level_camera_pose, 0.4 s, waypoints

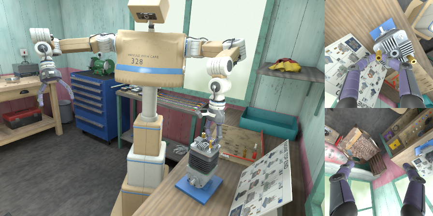R -475 307 826, 30 89 -34, 94 -22 25, 120, tips 0 -68 146, 0 68 147. L 229 398 680, 1 100 -3, -35 3 94, 8, tips 0 12 146, 0 -13 146. Base. Camera 1519, 2 36 93, 100 -6 0
R381577456530589466594478525120t500500500i500500500 L557599420501600497465503594008t500500500i500500500 B500500500

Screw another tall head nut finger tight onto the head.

L557600420502600497465504594000t500488495i500519491
